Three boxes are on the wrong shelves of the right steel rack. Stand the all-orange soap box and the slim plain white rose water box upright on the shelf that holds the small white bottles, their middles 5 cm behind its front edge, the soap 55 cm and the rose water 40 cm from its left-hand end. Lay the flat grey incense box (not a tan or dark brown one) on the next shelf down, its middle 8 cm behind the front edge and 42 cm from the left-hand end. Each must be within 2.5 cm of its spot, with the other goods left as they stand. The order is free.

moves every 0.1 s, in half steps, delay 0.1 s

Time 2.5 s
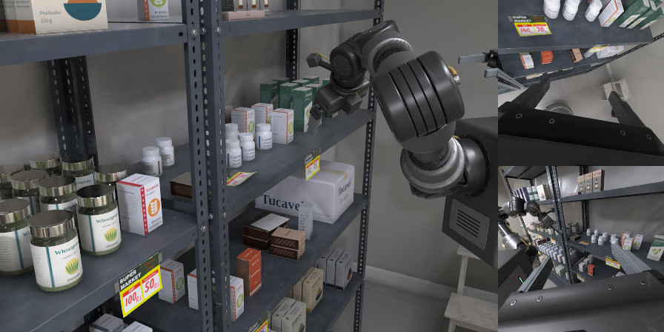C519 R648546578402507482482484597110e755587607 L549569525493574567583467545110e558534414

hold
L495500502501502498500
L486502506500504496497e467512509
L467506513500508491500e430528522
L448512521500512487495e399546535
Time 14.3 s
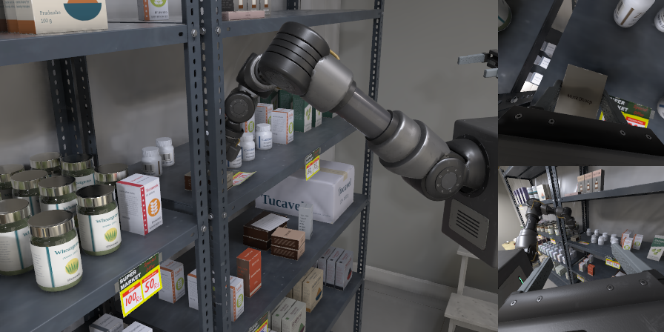C519 R648546578402507482481484597110e755587607 L472607532455589510532505594069e522526469

L500496500
hold
hold
L509498504500504500500
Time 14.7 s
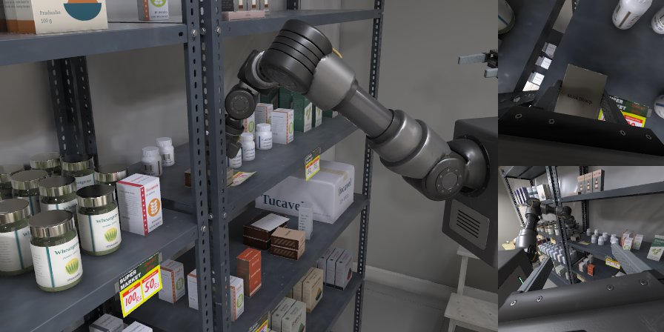C519 R648546578402507482481484597110e755587607 L472606532455589510532505594069e522526469

L520494510500510500500
L536490517500516500500
L550486524500522500500
L566482534500530500500
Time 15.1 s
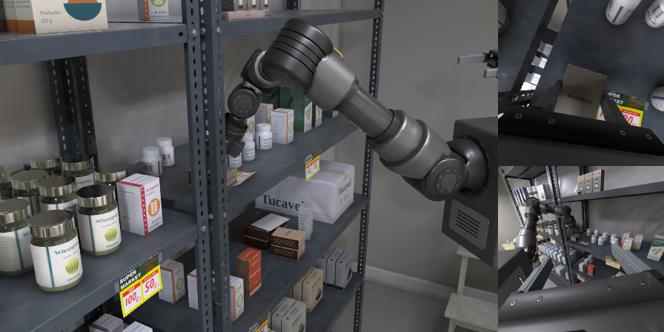C519 R648546578402507482481484597110e755587607 L476605534456589513538505592069e523525469

L578480540500536500500
L586478544500538500500
L586478544501538498500
L587478544501540498500
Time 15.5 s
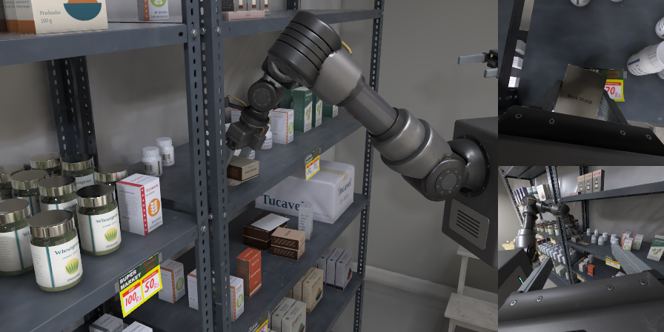C519 R648546578402507482481484597110e755587607 L491601541460589523558506581069e526522467

L588480543501540498500
L588480543500540500500e502498505
L588480543498540499500e497500510
L587478544499540497500e504492515
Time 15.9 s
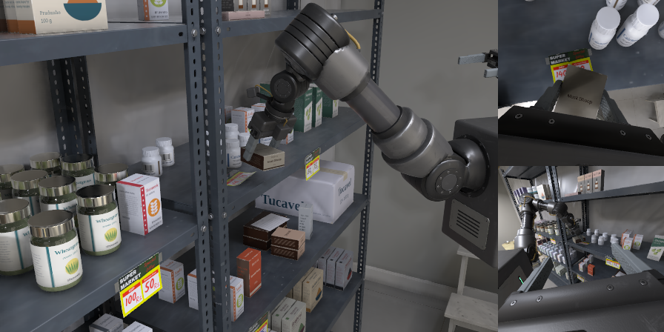C519 R648546578402507482481484597110e755587607 L508597550467589533578506562069e529520467

L586480544501540498500
L582486537501540498500
L574500531500540500500
L558520519500540500500
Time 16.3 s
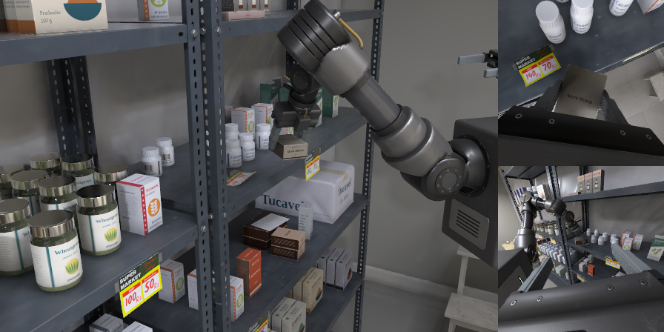C519 R648546578402507482481484597110e755587607 L526593559478589540592506538069e530517471

L539544508501540498500
L515570492501540498500
L501592480501540498500
L492600474500538500500
